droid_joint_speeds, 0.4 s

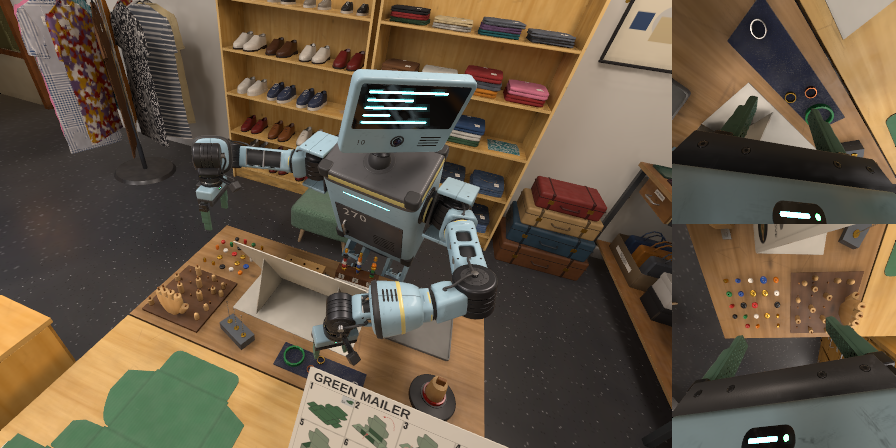R joints 106 68 -55 111 -85 115 -71, 434 -386 1057, 0 0 -100, 92 39 0, 110. L joints 121 28 -107 89 103 -74 -75, 524 121 877, -10 -9 -99, 74 -67 -1, 71. Torso joints 410. Base. Camera 992 329 1703, -71 -36 -60, -52 85 10

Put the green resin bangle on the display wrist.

[-0.01, 0.00, 0.00, 0.00, 0.00, -0.01, 0.00, 0.00, -0.22, -0.63, 0.07, -0.74, 0.09, 0.01, -0.29, 0.35, 0.002, 0.000, 0.000, 0.000]
